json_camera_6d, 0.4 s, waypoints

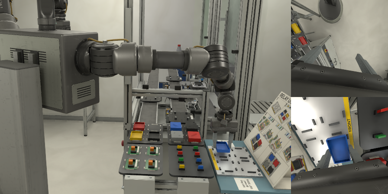R 341 215 1363, -2 96 26, -100 -3 5, 55. L -438 -270 1573, -2 96 26, -84 -16 51, 110. Base. Camera 598, 2 -96 -26
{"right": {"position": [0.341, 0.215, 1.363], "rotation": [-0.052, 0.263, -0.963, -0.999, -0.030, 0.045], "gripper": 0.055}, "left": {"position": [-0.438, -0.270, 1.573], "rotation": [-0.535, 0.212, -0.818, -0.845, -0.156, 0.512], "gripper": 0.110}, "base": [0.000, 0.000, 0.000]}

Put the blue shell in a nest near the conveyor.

{"right": {"position": [0.338, 0.229, 1.368], "rotation": [-0.052, 0.260, -0.964, -0.998, -0.035, 0.045], "gripper": 0.045}, "left": {"position": [-0.438, -0.270, 1.573], "rotation": [-0.535, 0.212, -0.818, -0.845, -0.156, 0.512], "gripper": 0.110}, "base": [0.000, 0.000, 0.000]}
